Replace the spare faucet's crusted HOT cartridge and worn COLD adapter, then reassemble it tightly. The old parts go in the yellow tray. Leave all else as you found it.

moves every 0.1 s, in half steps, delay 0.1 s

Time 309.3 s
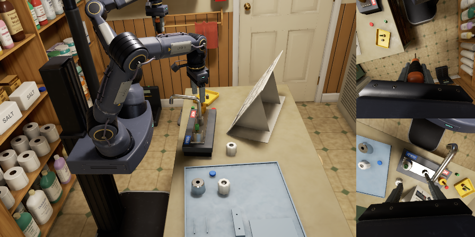C535 R507659507500600500470500595068e452578452 L466625642500600499410501543029e394586617

R484536387500522500500
R484542392500522500500
R484546395500522500500
R484550395499522502500
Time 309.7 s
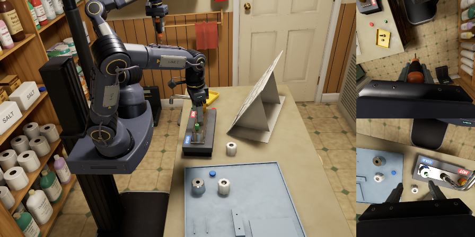C535 R505667484500600500485500599068e443577444 L466625642500600499410501543029e394586617

R487552398500520500500
R487558398498520499500e487508471
R486560403498520499500
R487562406500520500500
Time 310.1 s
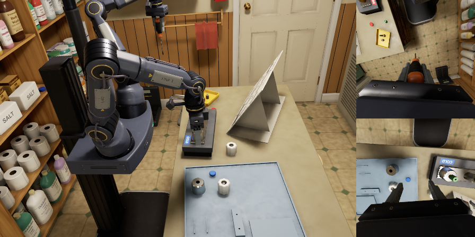C535 R502678464500600500499500600068e440578439 L466625642500600499410501543029e394586617

R486568407500520500500
R488574416498516499500
R488576427498514499500
R491568450500510500500
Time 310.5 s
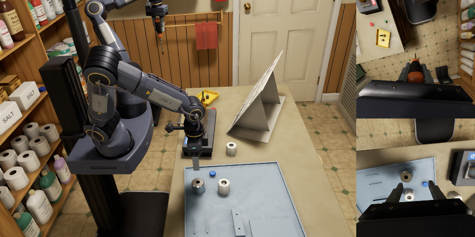C535 R500693446500600500512500599068e444582434 L466625642500600499410501543029e394586617

R495550474500506500500
R499526490
hold
R498498499
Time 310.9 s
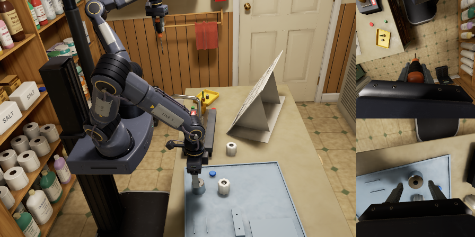C535 R499702440500600500516500599068e448585432 L466625642500600499410501543029e394586617

hold
R498506499
R500526500
R500544500
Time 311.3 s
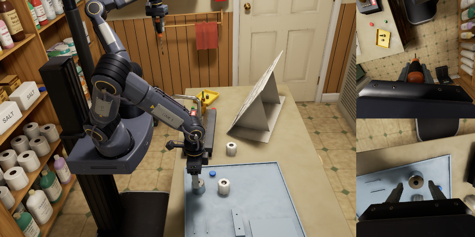C535 R499702440500600500516500599068e449586432 L466625642500600499410501543029e394586617

R500548500
R498536499
R498518499
R497506501
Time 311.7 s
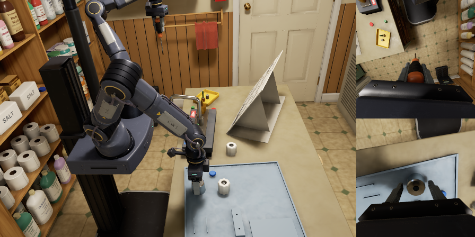C535 R500711440500600500516500599068e454590431 L466625642500600499410501543029e394586617

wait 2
R498498499500500500460
R498498499500500500460
R500498500501500498460
hold
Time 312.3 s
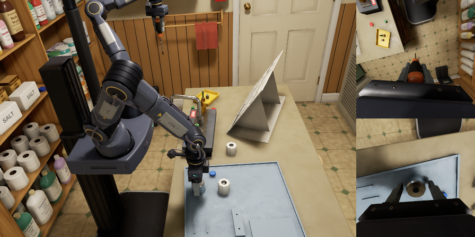C535 R500711440500600500516500599066e454589431 L466625642500600499410501543029e394586617

R498500499500500500460
R498500499500500500490
R498500499500500500490
R498500499500500500490
hold
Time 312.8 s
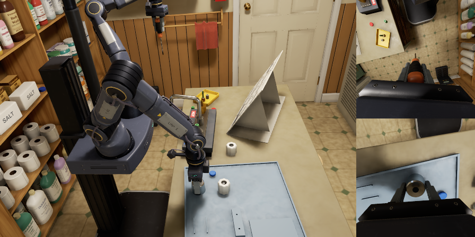C535 R500711440500600500516500599050e454590431 L466625642500600499410501543029e394586617

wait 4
R497472505
R499444513
R504418533
R506410553
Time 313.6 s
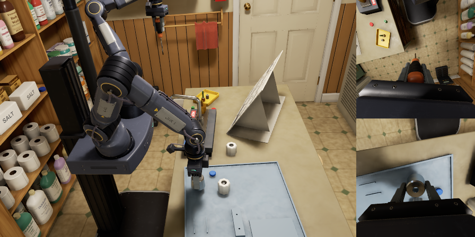C535 R500702443500600500516500599050e449585433 L466625642500600499410501543029e394586617

R506408567
R508414575
R510418581
R509426585
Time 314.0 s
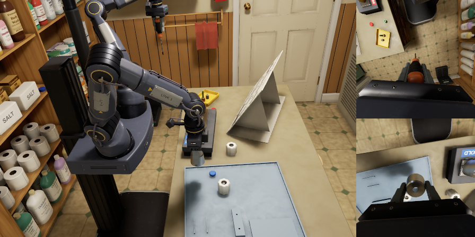C535 R502684458500600500516500599050e442578439 L466625642500600499410501543029e394586617

R510428588
R511432591
R511436593
R511440598e523500521
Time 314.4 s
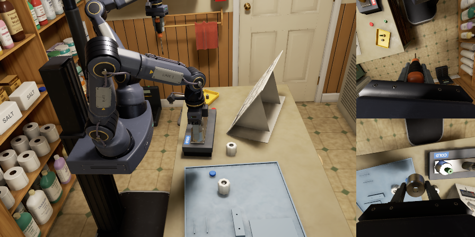C535 R504670477500600500516500599050e442576445 L466625642500600499410501543029e394586617

R513444599
R513448599
R513450606
R512456603
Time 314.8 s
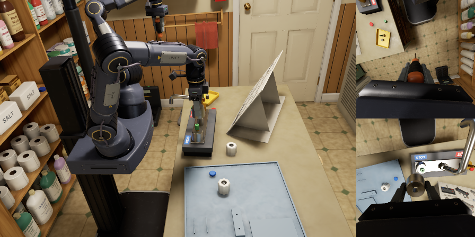C535 R507659498500600500516500599050e449577451 L466625642500600499410501543029e394586617

R513462606
R512470608
R512478612
R512488612
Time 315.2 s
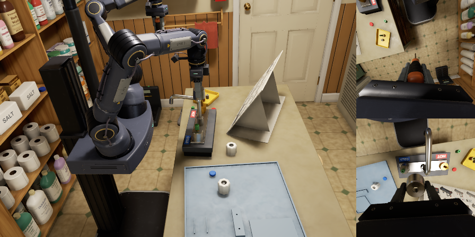C535 R510652521500600500516500599050e458579463 L466625642500600499410501543029e394586617

R512506608
R514524604501502498500
R513550594e549538574
R508572580e546542563
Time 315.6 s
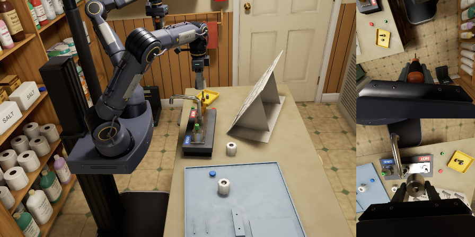C535 R512657542500600499517501599050e468585479 L466625642500600499410501543029e394586617

R505588554
R503592530
R500576512
R499552502
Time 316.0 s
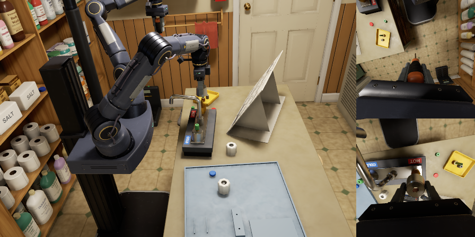C535 R513675551500600500517500599050e474592487 L466625642500600499410501543029e394586617

R498524499
hold
hold
hold
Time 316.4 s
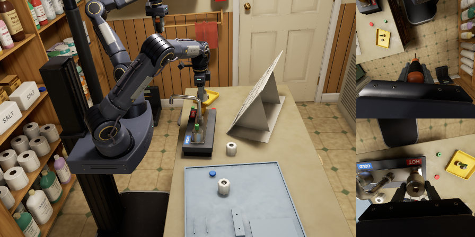C535 R513678551501600500517500599050e475593487 L466625642500600499410501543029e394586617

R498518496
R498538496
R498546496
R498540499
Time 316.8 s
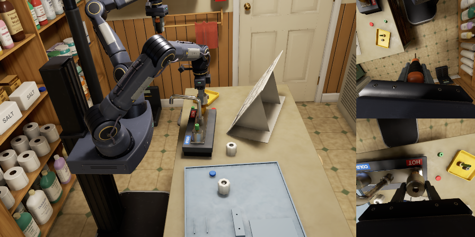C535 R513685551500600500517500599050e477595488 L466625642500600499410501543029e394586617

R498524499
hold
hold
R497500498
R497502498
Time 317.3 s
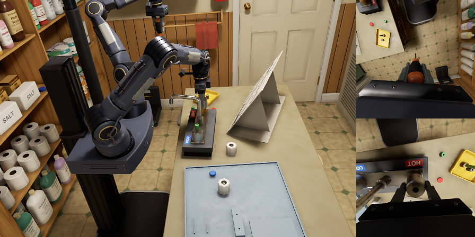C535 R513688551500600500517500599050e477596489 L466625642500600499410501543029e394586617

R499504497
R499508497
R498510499
R498510499
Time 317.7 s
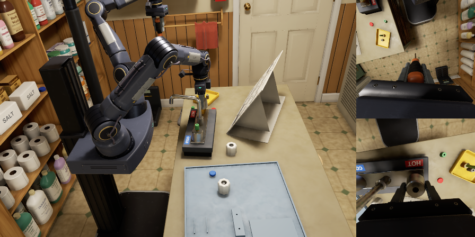C535 R513689551500600500517500599050e478596489 L466625642500600499410501543029e394586617

R498510499
R498510499
R498510499
R498510499
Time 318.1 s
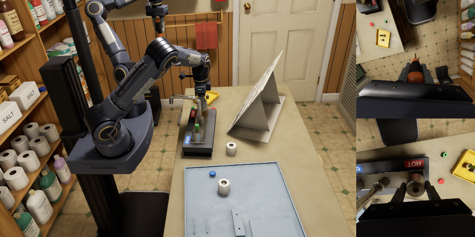C535 R513692551500600500517500599050e478597490 L466625642500600499410501543029e394586617

R498510499
R498512499
R498512499
R499510497
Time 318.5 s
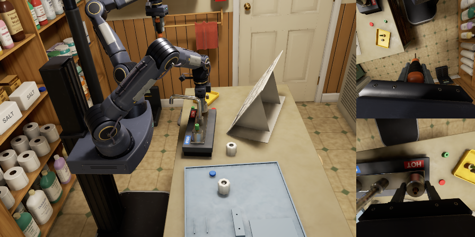C535 R513694551500600500517500599050e479598491 L466625642500600499410501543029e394586617

R499510497
R499510497
R498512499
R498510499
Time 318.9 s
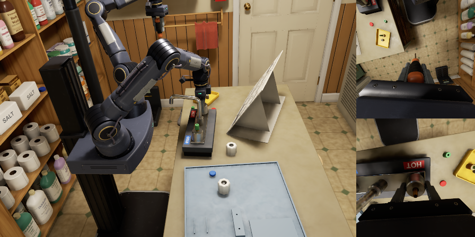C535 R513697551500600500517500599050e480599491 L466625642500600499410501543029e394586617

R498510499
R498498499
hold
hold
